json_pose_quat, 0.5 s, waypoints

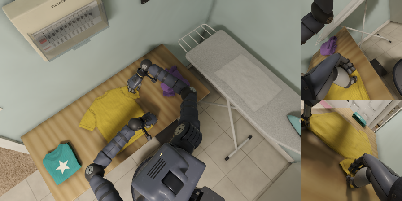R 506 -399 16, 0 1 -100, 31 95 1, 16, tips 15 29 124, 21 61 126, 4 61 125, -12 59 122, -28 62 109. L 287 -257 15, 0 0 -100, 31 95 0, 14, tips 14 -29 124, 21 -59 126, 4 -56 125, -12 -59 122, -27 -62 109. Base. Camera 100 41 1266, 21 -32 -92, -84 -55 0
{"right": {"position": [0.506, -0.399, 0.016], "rotation": [0.001, 0.157, 0.988, 0.004], "gripper": 0.016, "thumb": [0.015, 0.029, 0.124], "index": [0.021, 0.061, 0.126], "middle": [0.004, 0.061, 0.125], "ring": [-0.012, 0.059, 0.122], "little": [-0.028, 0.062, 0.109]}, "left": {"position": [0.287, -0.257, 0.015], "rotation": [0.001, 0.157, 0.988, -0.001], "gripper": 0.014, "thumb": [0.014, -0.029, 0.124], "index": [0.021, -0.059, 0.126], "middle": [0.004, -0.056, 0.125], "ring": [-0.012, -0.059, 0.122], "little": [-0.027, -0.062, 0.109]}, "base": [0.000, 0.000, 0.000]}

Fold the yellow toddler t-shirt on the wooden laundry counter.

{"right": {"position": [0.508, -0.395, 0.012], "rotation": [-0.002, 0.157, 0.988, 0.002], "gripper": 0.000, "thumb": [0.015, 0.038, 0.124], "index": [0.021, 0.050, 0.126], "middle": [0.004, 0.051, 0.125], "ring": [-0.012, 0.047, 0.122], "little": [-0.028, 0.052, 0.109]}, "left": {"position": [0.290, -0.251, 0.012], "rotation": [0.000, 0.157, 0.988, -0.002], "gripper": 0.000, "thumb": [0.015, -0.037, 0.125], "index": [0.021, -0.049, 0.125], "middle": [0.004, -0.047, 0.126], "ring": [-0.012, -0.049, 0.122], "little": [-0.028, -0.053, 0.109]}}
